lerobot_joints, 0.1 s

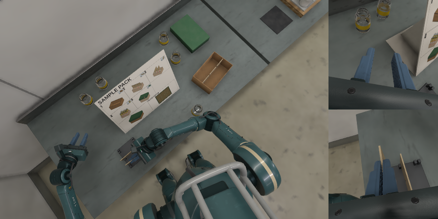R joints 47 3 -64 107 -118 69 -15, 312 198 175, -10 76 -64, 99 14 1, 2. L joints 14 61 -3 105 -96 57 -22, 526 349 207, 66 -46 -59, -57 -82 1, 30. Torso joints 459. Base. Camera 270 49 1121, 18 -11 -98, -50 -87 0
{"right_j1.pos": 46.7, "right_j2.pos": 3.0, "right_j3.pos": -63.8, "right_j4.pos": 106.6, "right_j5.pos": -118.4, "right_j6.pos": 69.5, "right_j7.pos": -14.8, "right_grip.pos": 2, "left_j1.pos": 13.9, "left_j2.pos": 61.2, "left_j3.pos": -2.5, "left_j4.pos": 104.6, "left_j5.pos": -95.7, "left_j6.pos": 57.4, "left_j7.pos": -22.4, "left_grip.pos": 27, "t1.pos": 459.2, "forward.pos": 0.0, "left.pos": 0.0, "turn_left.pos": 0.0}

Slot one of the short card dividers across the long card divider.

{"right_j1.pos": 46.2, "right_j2.pos": 10.6, "right_j3.pos": -59.7, "right_j4.pos": 113.9, "right_j5.pos": -118.0, "right_j6.pos": 71.2, "right_j7.pos": -10.0, "right_grip.pos": 0, "left_j1.pos": 13.9, "left_j2.pos": 61.2, "left_j3.pos": -2.6, "left_j4.pos": 104.6, "left_j5.pos": -95.7, "left_j6.pos": 57.4, "left_j7.pos": -22.3, "left_grip.pos": 27, "t1.pos": 459.2, "forward.pos": 0.0, "left.pos": 0.0, "turn_left.pos": 0.0}
